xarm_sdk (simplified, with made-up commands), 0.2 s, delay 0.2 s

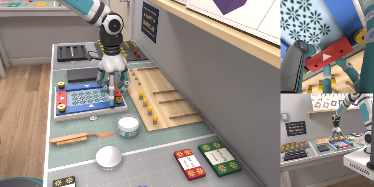R 565 -68 37, 5 -1 -100, 95 -29 5, 36, tips 0 -26 147, 99 -32 140, 15 21 146, -16 21 147, -101 -33 139. Base. Camera 230 -668 462, 51 66 -55, 81 -58 6
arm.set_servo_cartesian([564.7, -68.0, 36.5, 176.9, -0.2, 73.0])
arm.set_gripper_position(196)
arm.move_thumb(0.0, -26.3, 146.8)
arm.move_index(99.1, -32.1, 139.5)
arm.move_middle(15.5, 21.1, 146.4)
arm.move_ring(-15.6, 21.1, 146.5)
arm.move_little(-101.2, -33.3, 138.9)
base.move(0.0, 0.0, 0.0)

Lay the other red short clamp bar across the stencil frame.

arm.set_servo_cartesian([566.4, -68.5, 31.9, 179.5, 0.1, 73.0])
arm.set_gripper_position(112)
arm.move_thumb(0.0, -20.5, 144.5)
arm.move_index(98.8, -32.1, 139.8)
arm.move_middle(15.2, 17.9, 145.4)
arm.move_ring(-15.3, 17.8, 145.5)
arm.move_little(-105.0, -34.7, 135.7)
base.move(0.1, -0.1, 0.0)
